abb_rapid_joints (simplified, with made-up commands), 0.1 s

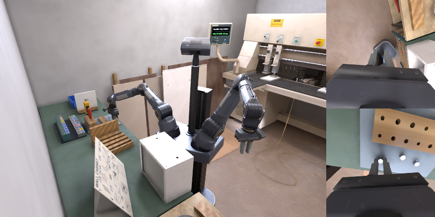R joints 114 58 70 63 -64 72 -52, 110 -755 30, -1 0 -100, -6 -100 0, 13. L joints -8 -14 -34 98 -26 85 19, 262 458 322, 1 1 -100, 70 -71 0, 20. Torso joints 577. Base. Camera 1149 618 946, -72 -54 -43, -60 80 -1
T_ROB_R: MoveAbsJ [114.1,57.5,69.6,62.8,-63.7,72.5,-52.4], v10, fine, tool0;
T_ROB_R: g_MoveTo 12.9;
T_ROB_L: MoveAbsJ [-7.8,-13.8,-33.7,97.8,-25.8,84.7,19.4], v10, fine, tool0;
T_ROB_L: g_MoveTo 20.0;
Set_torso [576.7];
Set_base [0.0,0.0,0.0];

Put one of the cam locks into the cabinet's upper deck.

T_ROB_R: MoveAbsJ [114.4,56.5,70.0,63.0,-63.0,73.1,-52.5], v40, fine, tool0;
T_ROB_R: g_MoveTo 0.0;
Set_base [-0.1,0.1,0.0];
